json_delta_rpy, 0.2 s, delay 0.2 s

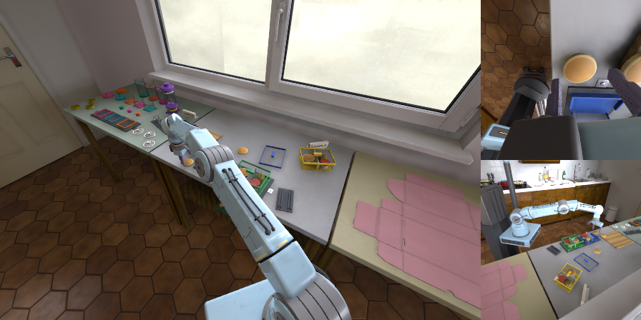R 751 205 842, 0 0 -100, 83 -56 0, 65. Base. Head -18 42. Camera 19 159 1462, 71 -23 -67, -31 -95 0

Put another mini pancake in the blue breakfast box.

{"arm": {"position": {"x": 0.7, "y": -0.5, "z": -9.3}, "rotation": {"roll": 0.0, "pitch": 0.0, "yaw": -0.2}}}
